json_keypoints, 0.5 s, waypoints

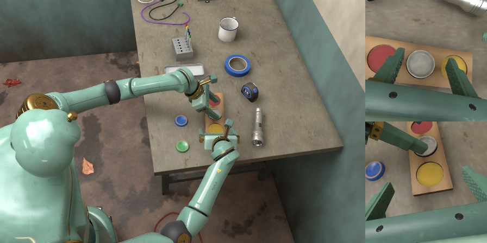R 684 112 62, 25 74 -62, 95 -32 1, 110. L 719 213 63, 61 -26 -75, -38 -92 1, 67. Camera 312 -430 1142, 21 49 -85, 94 -33 4
{"right": {"points": [653.7, 23.2, 137.1, 622.4, 132.6, 61.7, 745.7, 91.5, 62.8]}, "left": {"points": [645.7, 243.9, 153.2, 701.9, 172.9, 63.3, 735.1, 253.3, 62.7]}}

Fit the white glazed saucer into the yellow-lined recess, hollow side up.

{"right": {"points": [656.8, 26.3, 122.3, 628.3, 134.8, 47.0, 746.0, 95.5, 48.1]}, "left": {"points": [647.9, 245.5, 143.7, 704.2, 174.5, 53.8, 737.3, 255.0, 53.1]}}
